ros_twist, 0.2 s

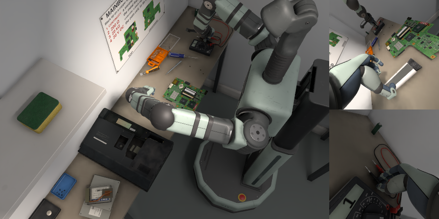R 387 -478 763, -1 0 -100, -19 -98 0, 5, tips 13 30 105, 20 47 105, 6 47 105, -8 34 52. L 524 40 828, -1 0 -100, 5 100 0, 39, tips 12 -4 96, 13 -75 97, 5 -37 62, -9 -34 55. Base. Camera 181 649 1971, 20 -45 -87, -94 -34 -4

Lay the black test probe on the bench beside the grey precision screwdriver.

right_twist: {linear: {x: 0.007, y: -0.004, z: 0.047}, angular: {x: 0.00, y: 0.00, z: 0.00}}
right_gripper: {position: 0.000}
right_thumb: {thumb_x: 0.000, thumb_y: 0.000, thumb_z: 0.000}
right_index: {index_x: 0.000, index_y: 0.000, index_z: 0.000}
right_middle: {middle_x: 0.000, middle_y: 0.000, middle_z: 0.000}
right_ring: {ring_x: 0.000, ring_y: 0.000, ring_z: -0.006}
left_twist: {linear: {x: 0.000, y: -0.002, z: 0.000}, angular: {x: 0.00, y: 0.00, z: 0.00}}
left_gripper: {position: 0.038}
left_thumb: {thumb_x: 0.000, thumb_y: 0.000, thumb_z: 0.000}
left_index: {index_x: 0.000, index_y: 0.000, index_z: 0.000}
left_middle: {middle_x: 0.000, middle_y: 0.000, middle_z: 0.000}
left_ring: {ring_x: 0.000, ring_y: 0.000, ring_z: 0.000}
cmd_vel: {linear: {x: 0.000, y: 0.000}, angular: {z: 0.00}}
